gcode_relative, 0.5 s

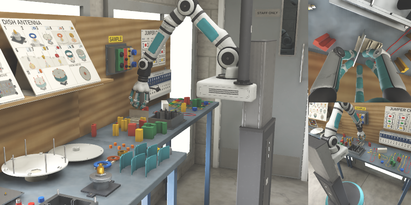R 598 31 94, 17 1 -98, 52 85 10, 35, tips 0 -26 146, 24 -8 147, 15 20 147, -15 21 147, -24 -8 146. Base. Camera -515 1938 540, 46 -87 -19, -88 -47 0

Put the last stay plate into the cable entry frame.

G91 G1 X0.3 Y-0.2 Z-7.7 A0.0 B0.0 C0.0 S35.9
